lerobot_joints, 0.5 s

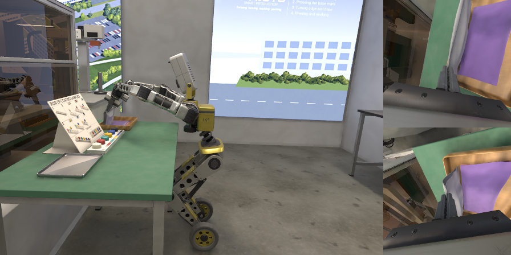R joints 113 47 -103 69 -71 65 -74, 626 -274 136, 49 29 -82, -86 -1 -52, 2. L joints 114 1 -106 55 104 -59 -39, 624 -66 137, 50 -29 -81, -85 -1 -52, 2. Torso joints 221. Base. Camera 101 1837 460, -4 -97 -22, -100 3 5
{"right_j1.pos": 112.9, "right_j2.pos": 46.5, "right_j3.pos": -102.6, "right_j4.pos": 69.5, "right_j5.pos": -71.4, "right_j6.pos": 64.8, "right_j7.pos": -73.9, "right_grip.pos": 2, "left_j1.pos": 113.8, "left_j2.pos": 0.9, "left_j3.pos": -106.0, "left_j4.pos": 55.1, "left_j5.pos": 104.0, "left_j6.pos": -58.7, "left_j7.pos": -39.5, "left_grip.pos": 2, "t1.pos": 221.1, "forward.pos": 0.0, "left.pos": 0.0, "turn_left.pos": 0.0}

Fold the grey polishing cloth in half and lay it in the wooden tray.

{"right_j1.pos": 112.0, "right_j2.pos": 56.3, "right_j3.pos": -105.2, "right_j4.pos": 86.6, "right_j5.pos": -75.8, "right_j6.pos": 61.0, "right_j7.pos": -66.2, "right_grip.pos": 3, "left_j1.pos": 115.4, "left_j2.pos": 6.2, "left_j3.pos": -111.1, "left_j4.pos": 73.8, "left_j5.pos": 100.4, "left_j6.pos": -52.7, "left_j7.pos": -25.4, "left_grip.pos": 3, "t1.pos": 219.9, "forward.pos": -0.1, "left.pos": 0.0, "turn_left.pos": 0.0}
